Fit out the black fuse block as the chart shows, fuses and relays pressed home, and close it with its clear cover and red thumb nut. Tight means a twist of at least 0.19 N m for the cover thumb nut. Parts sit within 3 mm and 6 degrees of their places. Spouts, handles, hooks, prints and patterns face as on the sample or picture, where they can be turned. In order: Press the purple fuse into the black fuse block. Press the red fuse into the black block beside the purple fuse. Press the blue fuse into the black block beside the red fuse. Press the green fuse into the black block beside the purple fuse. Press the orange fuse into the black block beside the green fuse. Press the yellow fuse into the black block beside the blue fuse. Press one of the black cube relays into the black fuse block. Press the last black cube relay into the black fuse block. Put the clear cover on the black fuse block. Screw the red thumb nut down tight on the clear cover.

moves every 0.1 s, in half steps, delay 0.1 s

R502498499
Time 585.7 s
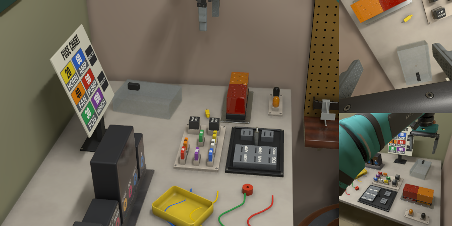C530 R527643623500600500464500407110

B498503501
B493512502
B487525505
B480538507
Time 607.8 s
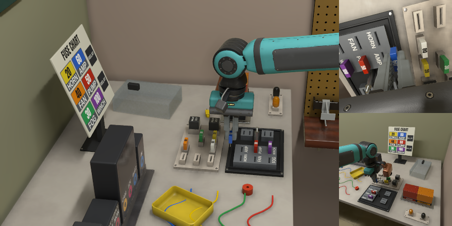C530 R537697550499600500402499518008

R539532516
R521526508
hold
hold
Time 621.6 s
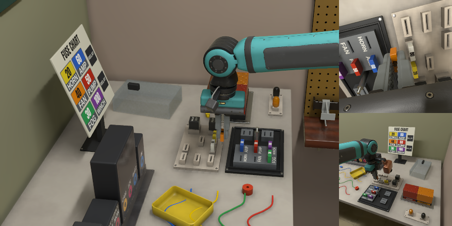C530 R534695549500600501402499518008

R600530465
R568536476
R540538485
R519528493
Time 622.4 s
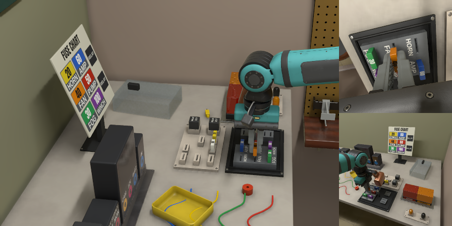C530 R552702542500600500402500518008

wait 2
R502504499
R501508498
R501516498
R501522498
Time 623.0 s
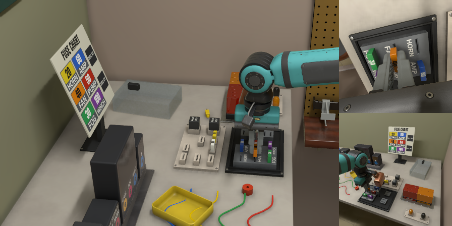C530 R552703542500600500402500518008

R502528499
R502532499
R502536499
R502538499
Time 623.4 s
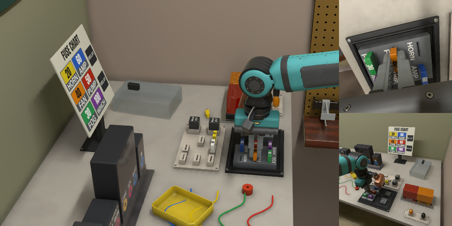C530 R552706542500600501402500518008

R502522501498500499500
R502510501
R502502501
R502496501
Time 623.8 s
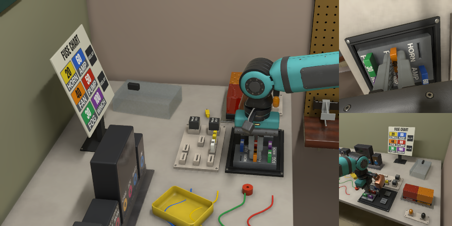C530 R552707542500600500402500518008

R502494499
hold
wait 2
R502494499500500500514
hold
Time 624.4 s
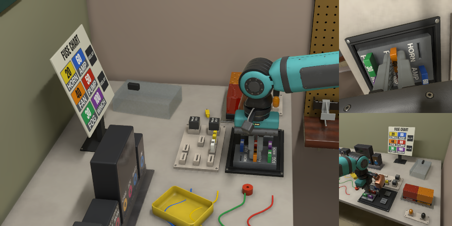C530 R552707542500600500402500518008

hold
hold
R500496500
R500482500
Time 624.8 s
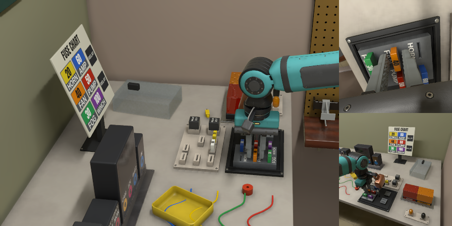C530 R552707542500600500402500518022

R496464505
R479450523
R455446545
R429458569
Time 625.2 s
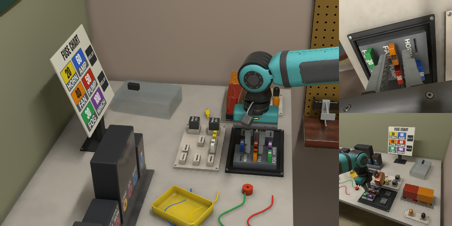C530 R552703542500600500402500518022

R412474584
R407488589
R409496588
R420502578
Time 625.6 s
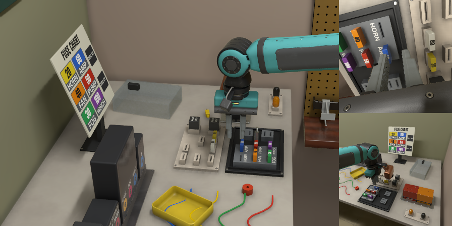C530 R540698553500600500402500518022

R434508566
R452514548
R467518532
R482514518
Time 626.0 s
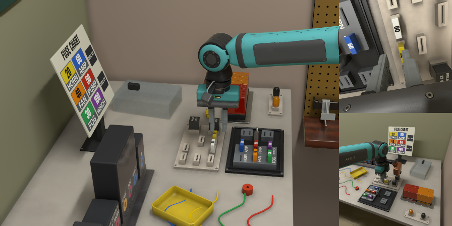C530 R529699565501600500402501518022

hold
hold
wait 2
R501512498
R501526498
